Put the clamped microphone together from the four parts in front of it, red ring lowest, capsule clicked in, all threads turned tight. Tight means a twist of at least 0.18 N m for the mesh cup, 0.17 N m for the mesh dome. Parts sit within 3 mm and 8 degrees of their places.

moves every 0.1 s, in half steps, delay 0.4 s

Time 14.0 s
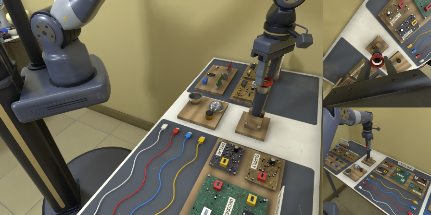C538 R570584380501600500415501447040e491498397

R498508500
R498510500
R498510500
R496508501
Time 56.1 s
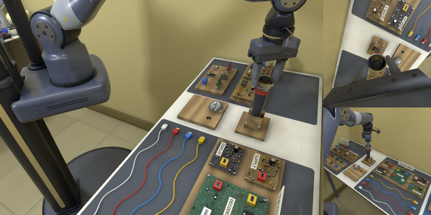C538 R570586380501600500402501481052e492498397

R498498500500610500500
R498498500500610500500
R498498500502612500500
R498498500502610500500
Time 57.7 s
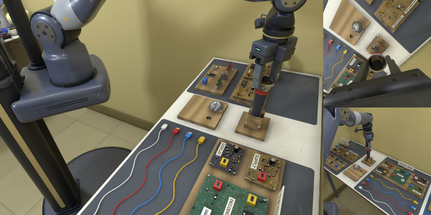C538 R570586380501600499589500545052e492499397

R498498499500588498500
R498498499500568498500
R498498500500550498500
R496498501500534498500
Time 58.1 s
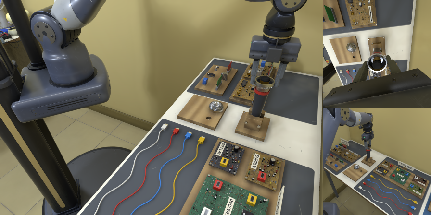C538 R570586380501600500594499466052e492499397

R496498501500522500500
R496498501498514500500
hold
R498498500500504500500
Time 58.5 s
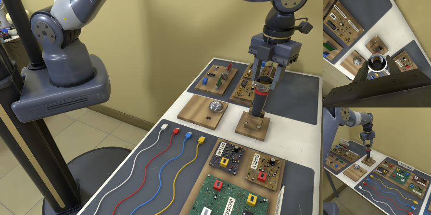C538 R570586380501600500555500416052e492499397

hold
hold
R498498500500502500517
hold
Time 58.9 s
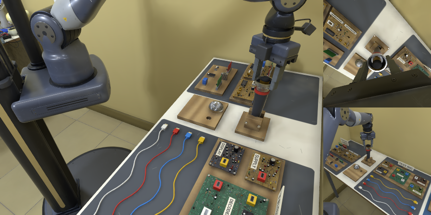C538 R570586380501600499546499411052e492499397

hold
hold
R498494500500490500500
R498486500500472500500
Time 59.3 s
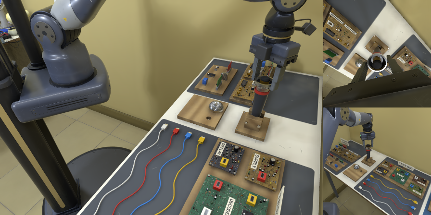C538 R570586380501600499546499411062e492499397

R496472501500456500500
R496456501500448500500
R486448510500442500500
R469450524500436500500
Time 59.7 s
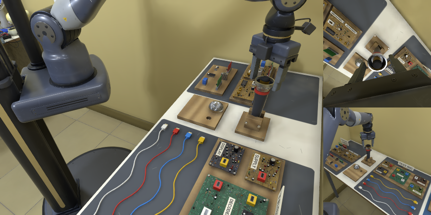C538 R570585380501600500550499414069e492499397

R452472537500432500500
R441510544500428500500
R440544546500426500500
R445560543500424500500
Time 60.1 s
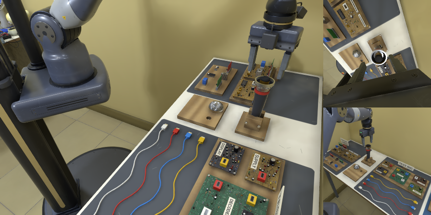C538 R568576381501600500580499440069e489495398

R452568537500424500500
R455574534500424500500
R462576528500424502500
R467576525500426502500
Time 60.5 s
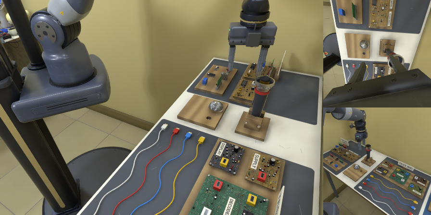C538 R556580390501600499599499490069e482485402

R474570519500428500500
R479564514500430500500
R486552510500436500500
R489544507500440500500
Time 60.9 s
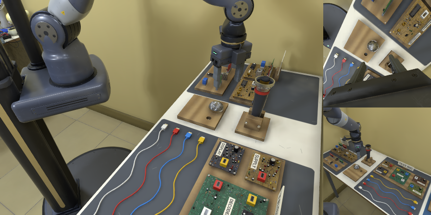C538 R549595397501600500592499539069e482485405

R493534504500442500500
R495522503500450500500
R496510501500464500500
R498502500500482500500
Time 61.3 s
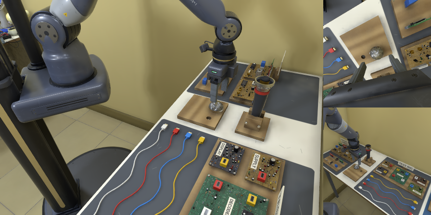C538 R544610400501600500556500583069e486489406

hold
hold
hold
hold
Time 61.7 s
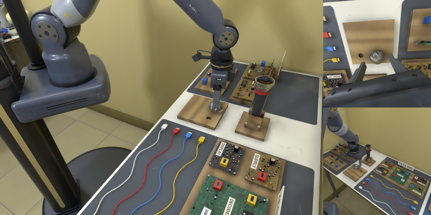C538 R543614401501600500527500596069e488492406

R498502500
R498506500
R498508500
R498508500
R498510500
R500510500
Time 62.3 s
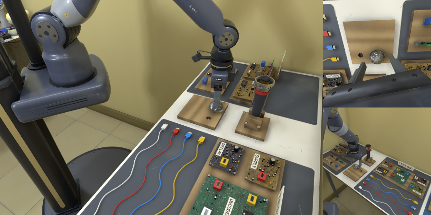C538 R544615401501600500527500596069e489492406

R500508500
R498508500
R498510500
R498510500
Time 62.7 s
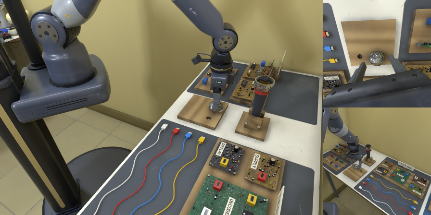C538 R543617401501600500527500596069e490493406

R498510500
R498508499
R500508498
R500508500
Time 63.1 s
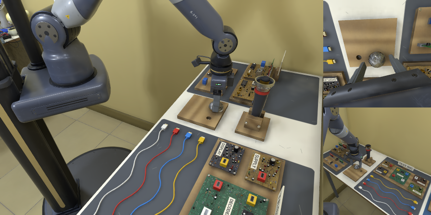C538 R544619401501600500527500596069e491495406

R498508500
hold
hold
hold
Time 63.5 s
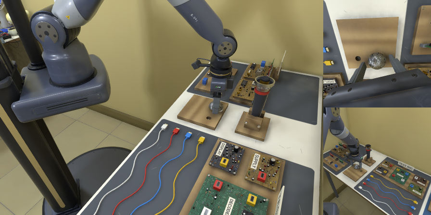C538 R544621401501600500527500596069e492496406

R498498500500500500477
hold
hold
hold
hold
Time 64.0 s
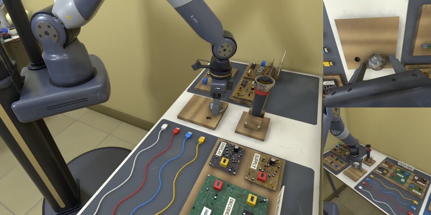C538 R544623401501600500527500596069e492497406

hold
R500494498500490498493
R500484498500472498504
R500470500500456500500
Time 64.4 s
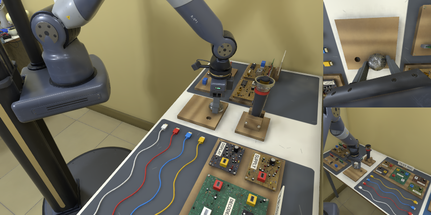C538 R544622401501600500527500596052e492497406

R500454500500448502500
R501438498500442500500
R505426495500438500500
R510414491500432500500
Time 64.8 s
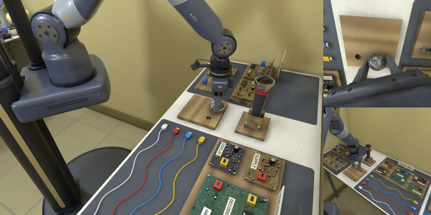C538 R544620401501600500513500599052e491496406

R514412488500430500500
R518412483498426500500
R525414477498424500500
R532422473500424500500
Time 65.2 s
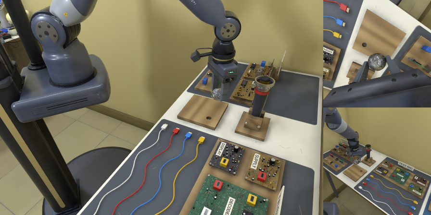C538 R545606400501600500469501595052e486489406

R539428467500424500500
R544438462500426500500
R551450456500426500500
R551468458500428500500
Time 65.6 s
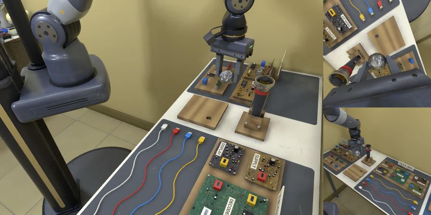C538 R549590397501600499428501570052e480482406

R551484458498428500500
R543498464498434500500
R532506473500438498500
R522508480500444498500
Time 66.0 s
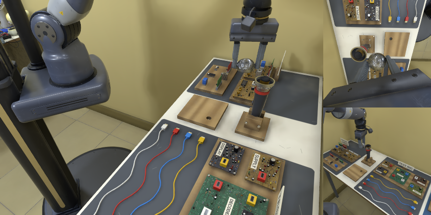C538 R560575388501600500401501514052e481484402

R513508486500450500500
R507506494500464500500
hold
hold
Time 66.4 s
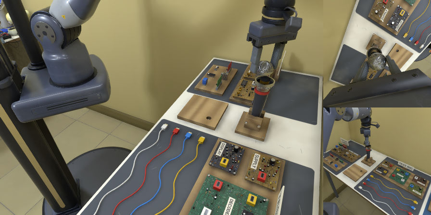C538 R568575382501600500404501471052e488493398

hold
hold
hold
hold
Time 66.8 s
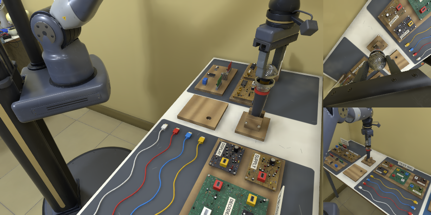C538 R570577380501600500415501447052e490496397

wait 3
R498498499
R498502499
R498506499
R498508500
R498510500
R498510500
R498510499
R498508499
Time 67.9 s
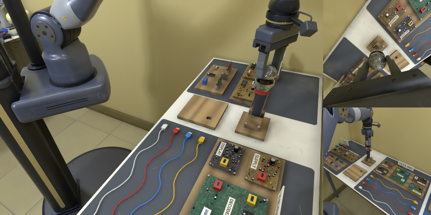C538 R570577380501600500415501448052e490496397

R498508500
R498504500
hold
hold
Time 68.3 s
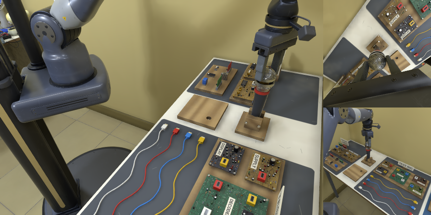C538 R570579380501600500415501448052e490497397

hold
R498498500500532500500
R498498500500566500500
R498498500500590500500
R496498501500604500500
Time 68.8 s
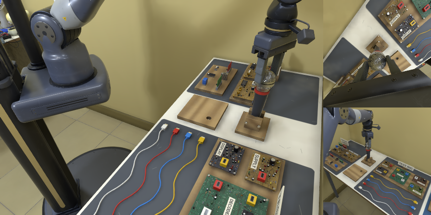C538 R570581379501600500415501448052e491497397

R496498501500612500500
R496498501500612500500
R498498500500612500500
R498498500500612500500
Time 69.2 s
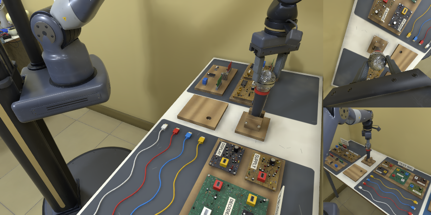C538 R570581379501600500401501486052e491497397

R498498500500610498500
R498498500500612498500
R498498500500614498500
R498498500500612498500
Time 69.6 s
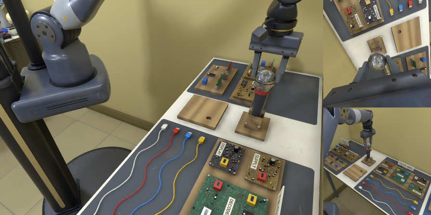C538 R570581379501600499423501564052e491497397

R498498500500614498500
R498498500500614498500
R498498500500612500500
R498498500502610500500
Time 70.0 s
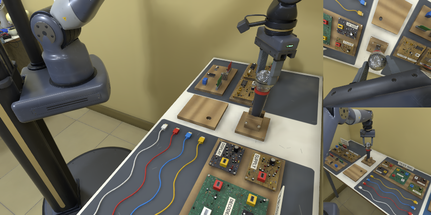C538 R570581380501600500495500600052e491497397

R498498500502612500500
R498498500500612500500
R498498500500614498500
R498498500501610498500
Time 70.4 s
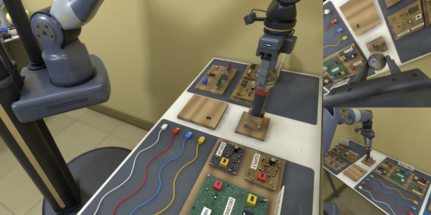C538 R570581380501600499571500570052e491497397

R498498500501614498500
R498498499500610498500
R498498499500598500500
R498498499500582500500
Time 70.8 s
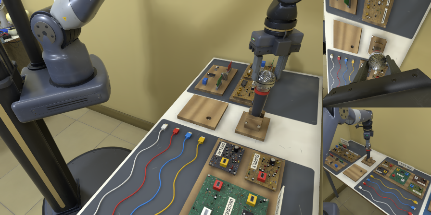C538 R570581380501600499600499495052e491497397

R498498499500548498500
hold
R498498500500502500500
hold
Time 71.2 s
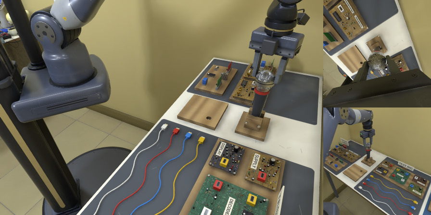C538 R570581380501600500572499431052e491497397

hold
R498498500500502500510
R498498499500502500508
hold
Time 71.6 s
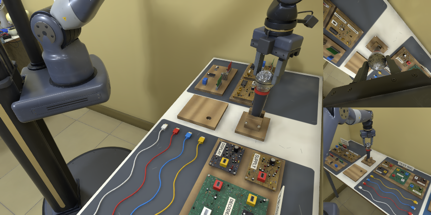C538 R570581380501600500549499413052e491497397

hold
R498498500500494500500
R498498500498466500500
R496498501498436500500
R496498501500412500500
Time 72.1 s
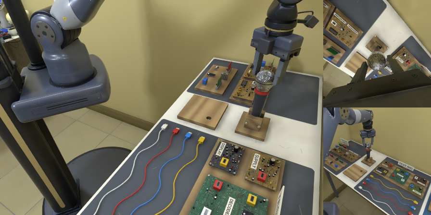C538 R570581379501600500548499412060e491497397

R498498500500396500500
R498498500500390500500
R498498500500388500500
R498498499500390500500
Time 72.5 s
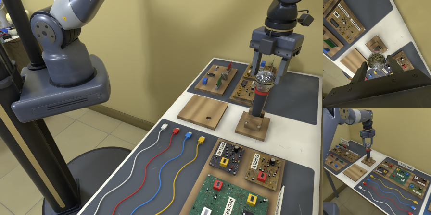C538 R570581380501600499568499427060e491497397

R498498499500390500500
R498498500500388500500
R498498500500388500500
R498498500500388500500
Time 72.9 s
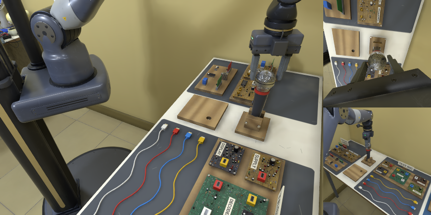C538 R570581380501600500600499498060e491497397

R498498500500390500500
R498498500498386500500
R498498500498386500500
R498498500500388500500
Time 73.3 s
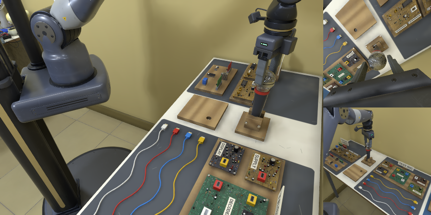C538 R570581380501600500568499573060e491497397

R498498499500388500500
R498498499500390500500
R498498500500388500500
R498500500500388500500
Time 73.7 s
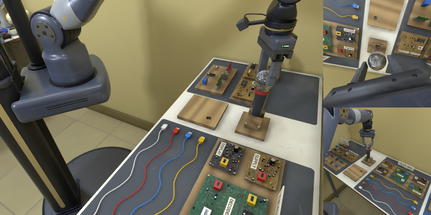C538 R570581380501600499492501600060e491497397

R498500500498388500500
R498498500498390500500
R498498500500390500500
R498498500500400500500
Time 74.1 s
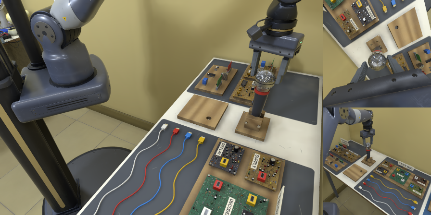C538 R570581379501600500428501570060e491497397

R498498500500418500500
R498498500500452500500
hold
hold
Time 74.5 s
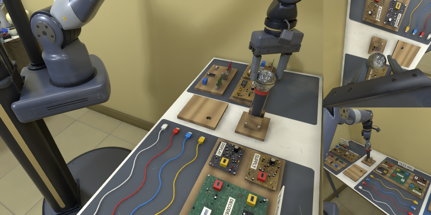C538 R570581380501600500401501484060e491497397

hold
R498498500500500500486
hold
hold
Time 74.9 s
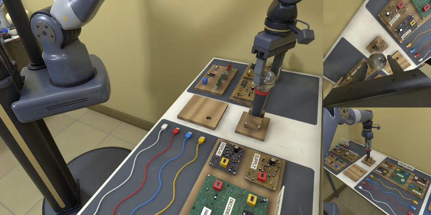C538 R570581380501600500415500448060e491497397

hold
R498498500500518498500
R498498500500548498493
R498498500500578500504
R498498500502598500500
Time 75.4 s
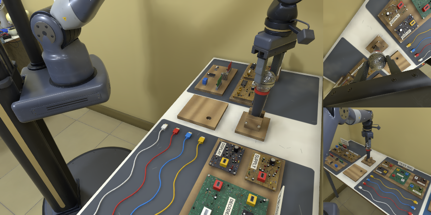C538 R570581380501600500415500448052e491497397

R498498500501608498500
R498498500500610498500
R498498500500612498500
R498498500501612498500
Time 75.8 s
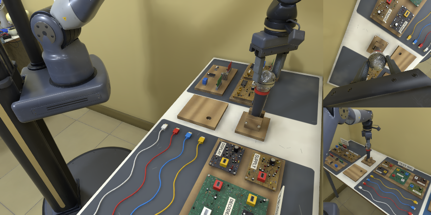C538 R570581380501600499405501470052e491497397

R498498500501610498500
R498498500500614500500
R498498500500612500500
R498498500500614500500
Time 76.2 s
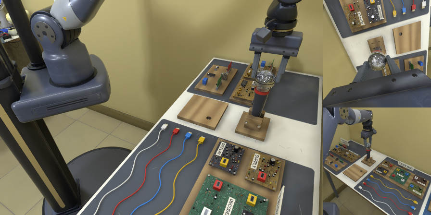C538 R570581380501600499418501557052e491497397

R498498500500612500500
R498498500500610498500
R498498500500614498500
R498498500500612500500
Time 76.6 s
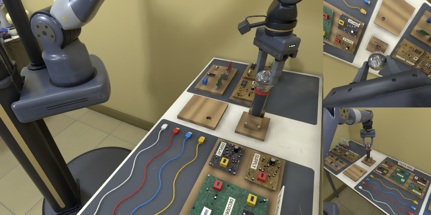C538 R570581380501600500486500599052e491497397

R498498500502612500500
R498498500502610500500
R498498500500612500500
R498498499500612498500
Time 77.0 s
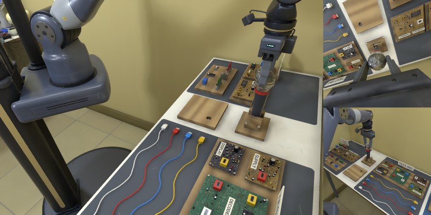C538 R570581380501600499556500583052e491497397

R498498499500614498500
R498498499500614500500
R498498500500606498500
R498498500500590498500
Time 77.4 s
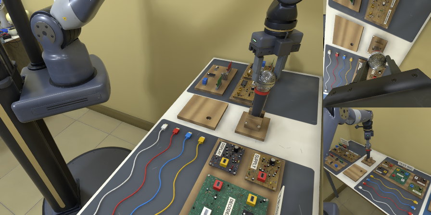C538 R570581380501600500599499515052e491497397

R498498500500564500500
R498498500500530500500
hold
hold
